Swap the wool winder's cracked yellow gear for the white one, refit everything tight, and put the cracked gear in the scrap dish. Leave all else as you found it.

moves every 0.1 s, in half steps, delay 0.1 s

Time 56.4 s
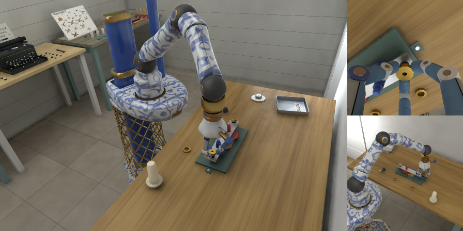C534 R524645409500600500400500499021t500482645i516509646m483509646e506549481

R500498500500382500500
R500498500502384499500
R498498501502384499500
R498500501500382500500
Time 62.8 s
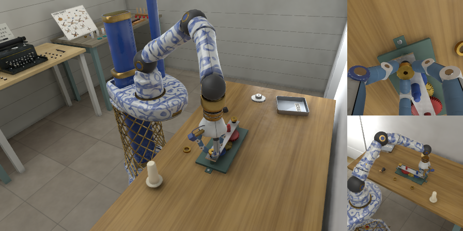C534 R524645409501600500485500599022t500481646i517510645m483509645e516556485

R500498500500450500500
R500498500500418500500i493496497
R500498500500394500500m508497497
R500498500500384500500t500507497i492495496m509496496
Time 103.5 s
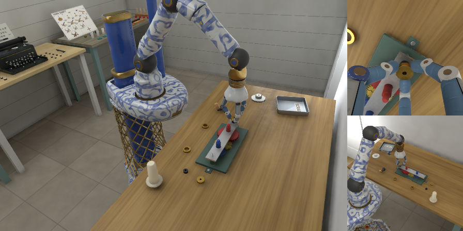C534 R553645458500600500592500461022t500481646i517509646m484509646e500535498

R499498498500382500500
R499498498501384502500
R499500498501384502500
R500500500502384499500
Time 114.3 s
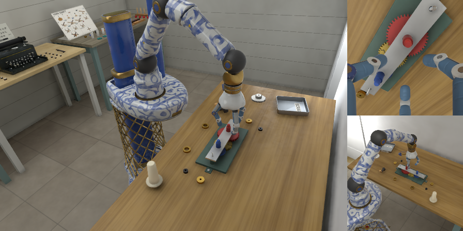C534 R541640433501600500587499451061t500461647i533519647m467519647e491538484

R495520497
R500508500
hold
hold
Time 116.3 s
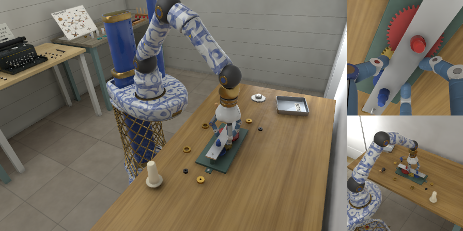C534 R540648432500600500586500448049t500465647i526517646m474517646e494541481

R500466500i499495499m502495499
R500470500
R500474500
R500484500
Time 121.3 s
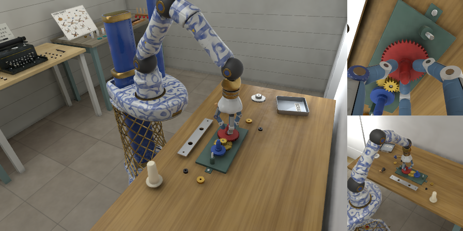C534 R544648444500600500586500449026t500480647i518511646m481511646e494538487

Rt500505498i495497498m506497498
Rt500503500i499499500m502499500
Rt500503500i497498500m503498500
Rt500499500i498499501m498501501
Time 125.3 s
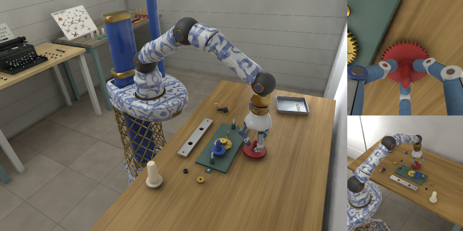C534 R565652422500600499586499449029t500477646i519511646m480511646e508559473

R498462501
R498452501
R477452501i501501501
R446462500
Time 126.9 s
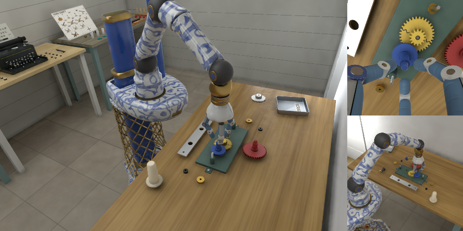C534 R531641422500600500586500449031t500477646i520512647m480511647e488539479

R500544500t500502501i497498500m503499500
R501532502t500504501i495497500m505498500
R500516500t500505500m505497500
R500504500t500503499i497498499m503498499
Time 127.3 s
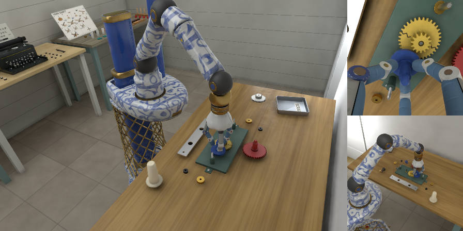C534 R531649422500600500586500449024t500479647i517510647m483510647e490542476

Rt500507497i491495496m508495496
Rt500502499i497498499m503499499
Rt500505498i494496497m506497497
Rt500509496i489494494m511493494
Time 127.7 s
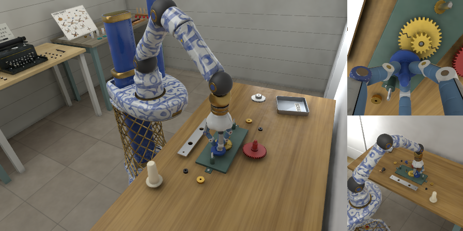C534 R531649422500600500586500449016t500484646i513508646m486508646e490542476

Rt500511495i486492492m515491492
R500498500
R500494500
R500488500m513492492
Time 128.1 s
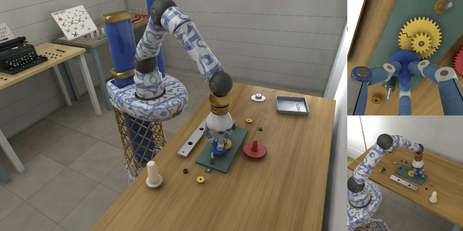C534 R531649422500600500586500449013t500485645i512506645m488507645e490542476

R500478500
R500470500i486494492
R500468500
R500472500
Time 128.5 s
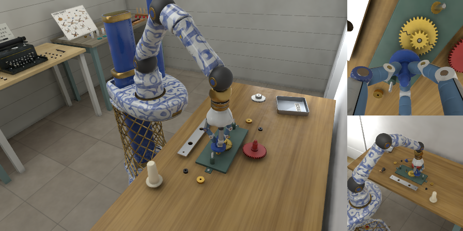C534 R531644422500600499586500449013t500485645i512506645m488507645e489541478

R498482501
hold
R500500500
hold
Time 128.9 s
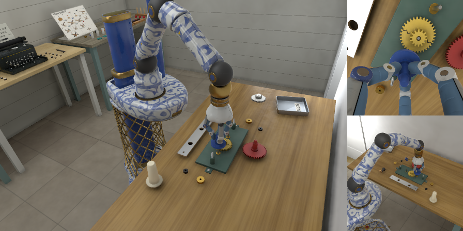C534 R531641422500600500586500449013t500485645i512507645m488507645e488540479

R502498499
R505492496
R513488489
R532498475502500499500
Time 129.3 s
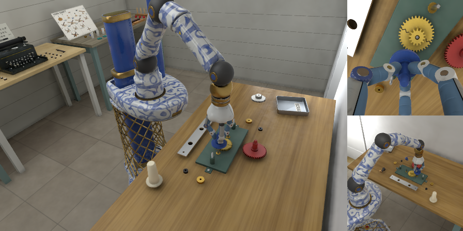C534 R532640421500600500586500449013t500485645i512507645m488507645e488540479

R552512460
R562528451503500501500
R564538450
R559542456
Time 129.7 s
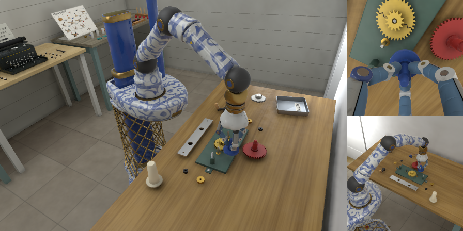C534 R543643413499600502586502449012t500485645i512507645m488507645e495549472

R547538464500500500500
R527530479
R508522493t500507497i489496495m510493495
R500514500t500503499i496499498m503498498
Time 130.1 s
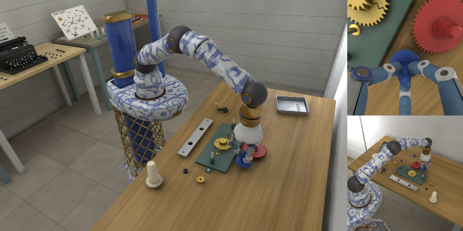C534 R552651407499600502586502449013t500485645i512507645m488507645e503564465

R500510500t500499500i501500500m499500500
Rt500499500i501500500m499501500
Rt500498500i501501500m499501500
Rt500498500i502501500m498501500
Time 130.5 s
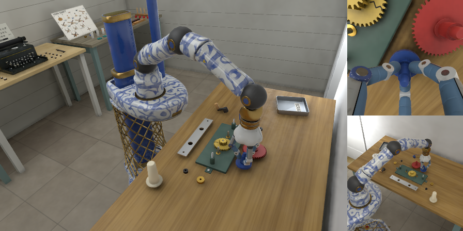C534 R552653407499600502586502449016t500483646i514507646m486508646e503564465

Rt500496500i504502500m497502500
Ri504502500m496502500
Rt500497500i504503500m496502500
R500498500t500498501i503502501m497502501
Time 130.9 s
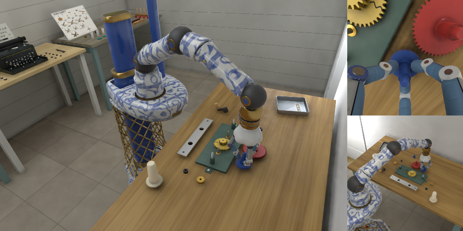C534 R552653407499600502586502449024t500479646i517509645m483510646e503564465

R500486500t500498501i502502501
R499470498
R500458500t500499500m499500500
R499452503t500497500i503502500m497501500
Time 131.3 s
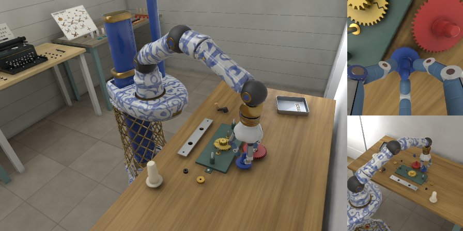C534 R552648406499600502586502449029t500477647i520511646m481511646e502563465

R486458523501500497500t500493500i506503500m494503500
R470474550503500495500t500494500
R457494570503500491500
R452510580503500491500
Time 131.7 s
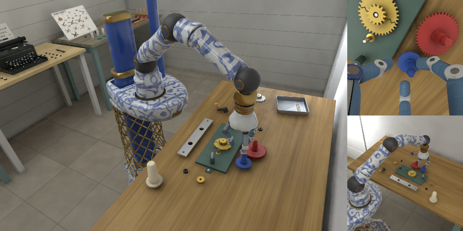C534 R548641414502600503586500449041t500471647i525514646m475514647e498554469

R454520580503500491500
R460524572504500492500
R470522550505500494500
R482518529503500497500
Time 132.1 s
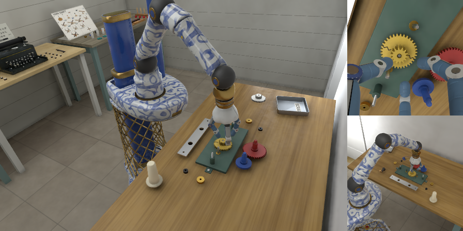C534 R538646429509600504586494449043t500470647i525514646m475514647e489541478

R492510513
R497504505502500499500
R500500500
hold
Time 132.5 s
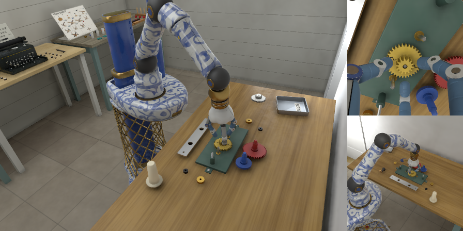C534 R537648432510599505586494449043t500470647i525514646m475514647e487539479

R500500500
R500508500
R501516497
R502520499
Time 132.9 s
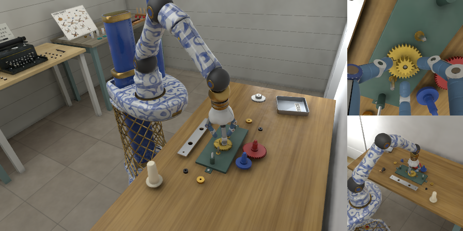C534 R537650432510599506586494449043t500470647i525514646m475514647e487540478

R501520502t500503500i498499500m502499500
R501516502t500505500i496498500m504498500
R502510499t500505500m504498500
R500504500t500505500i496498500m504498500
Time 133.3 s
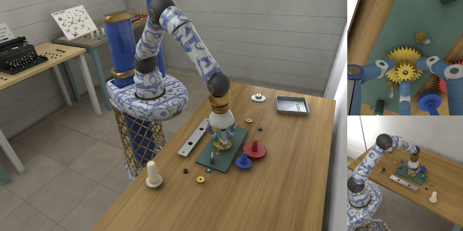C534 R537653432510599506586494449037t500474647i523513646m477513647e488541477

Rt500501500i499500500m501499500
Rt500504499i495497498m506497498
R500500500t500502500i499499500m502499500
Rt500504500i497498500m504498500
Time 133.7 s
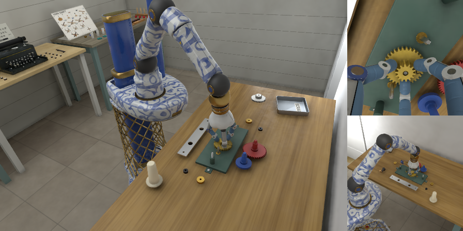C534 R537653432510599505586494449027t500479646i519511645m482511646e488541477

Ri498499501
Rt500500501i499500500m500500501
Rt500503498i496498498m504498498
Rt500507497i492495496m509495496
Rt500505497i494497497m507496496
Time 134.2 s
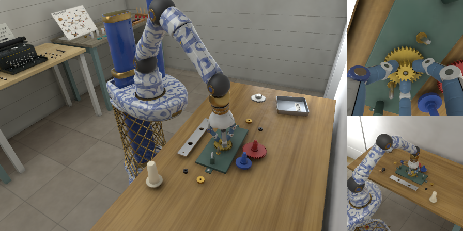C534 R537653432510599505586494449024t500481646i518510646m483510646e488541477

R500494500t500506498i493496497m508495496
R500488500
R500480500
R500474500
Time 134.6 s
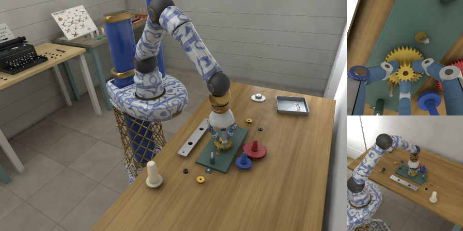C534 R537652432510599506586494449023t500481646i517510646m483509646e488541477

R500474500
R500478500t500506497i492496497m508495496
R500486500
Rm509495496
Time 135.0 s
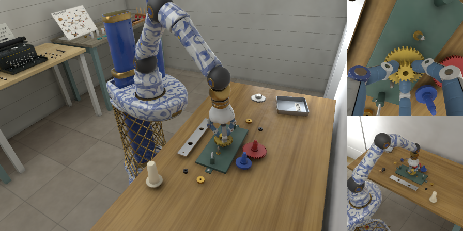C534 R537647432510599505586494449022t500481646i517510646m483509646e487539479

Ri492495496
hold
R503498501
R510492505500502500500
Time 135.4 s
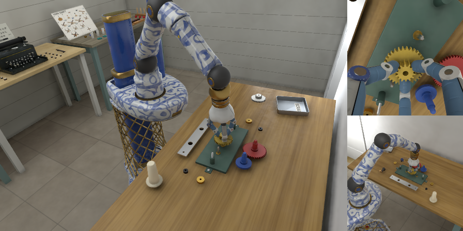C534 R537646432510599506586494449022t500481646i517510646m483509646e487539479

R521484514500504500500
R543480530500510500500i494496497m508496497
R565482545498516501500
R580488554499518503500
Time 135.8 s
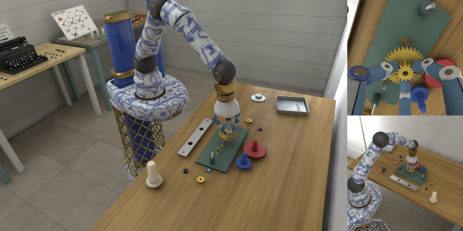C534 R544643437510599505583494444022t500481646i517509646m483509646e488538482

R586492559501518502500i492496496m508495495
R588496558500520500500t500507497i491495496m510494495
R586498561499520498500t500508496i489494495m511493494
R586502561499520498500t500509496
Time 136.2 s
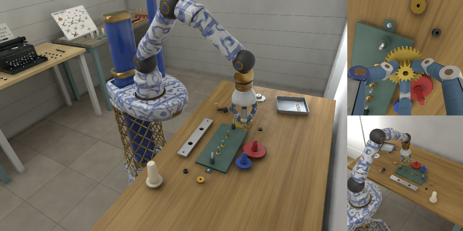C534 R562642449510599503574495433022t500481646i517509645m484509646e497539488

R588502558500520500500
R588504560500520500500
R586504561499520498500
R586506561499520498500
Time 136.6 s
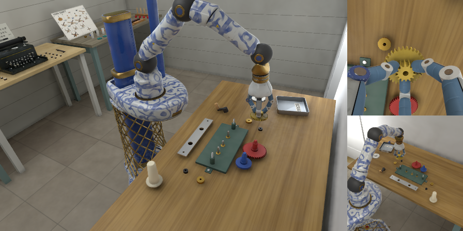C534 R581643463509600502563495422022t500481646i517509645m484509646e508543493

R588506558499518498500
R588508558499518498500
R586508561499520498500
R586510559499520498500
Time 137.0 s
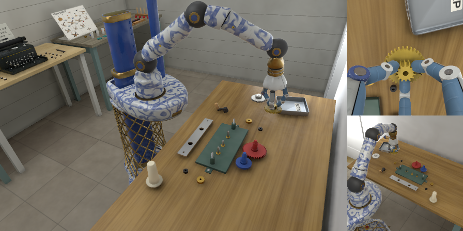C534 R602644478510600500549495413022t500481646i517509645m484509646e523554502

R588510558499520498500
R583512556499518498500
R575514550499516498500
R556512537499512498500
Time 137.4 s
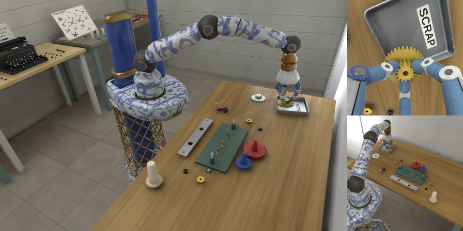C534 R617647489510600498538495408022t500481646i517509645m484509646e532566507

R534508523499508498500
R516502510
hold
hold
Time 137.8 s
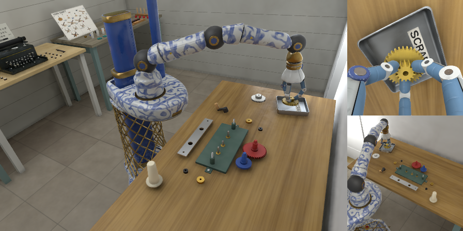C534 R624648493510599497533494406022t500481646i517509645m484509646e538578510

hold
R500500500
hold
R498506501
R496518501
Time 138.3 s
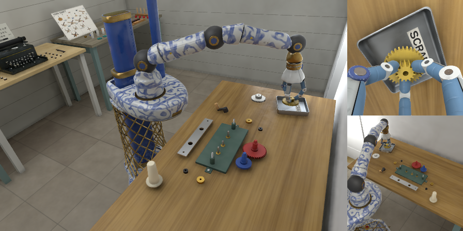C534 R624648493510599498534494406022t500481646i517509645m484509646e538578510

R498528501
R500532500
R502528499501500502500t500504498i495497497m506497497
R502516499t500501500i499500500m501500500
